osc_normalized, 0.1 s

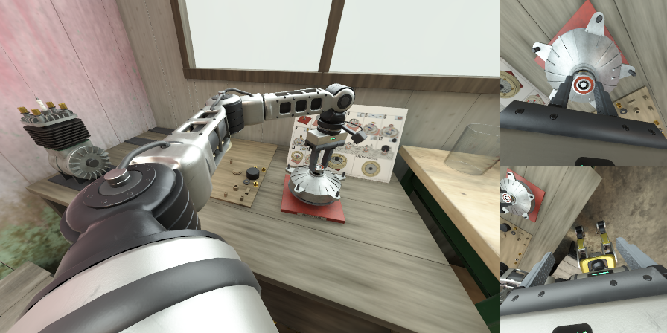R 341 25 488, 0 0 -100, 0 -100 0, 110. L 507 354 143, 0 0 -100, -99 15 0, 39. Base. Head 60 35. Camera 85 76 450, 42 71 -57, 86 -51 0

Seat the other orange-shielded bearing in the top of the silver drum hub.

[0.000, 0.000, 0.000, 0.000, 0.000, 0.000, -1.00, 0.001, 0.000, -0.016, 0.000, 0.000, 0.000, 1.00, 0.000, 0.000, 0.000, 0.000, 0.000]
